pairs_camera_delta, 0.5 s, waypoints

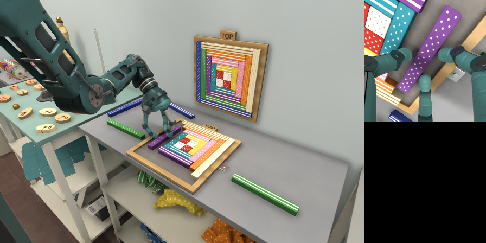R -67 36 794, 19 90 39, -75 -12 65, 42, tips 0 -29 153, 25 14 153, -25 15 153. Base. Camera 472, -3 -86 -52

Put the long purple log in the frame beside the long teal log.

position x=+24 y=+8 z=-15 rotation rx=+0.1 ry=-0.2 rz=-0.1 thumb thumb_x=+0 thumb_y=+0 thumb_z=+0 index index_x=-1 index_y=+0 index_z=+0 middle middle_x=+0 middle_y=+0 middle_z=+0 | base forward=+0 left=+0 turn_left=+0.0
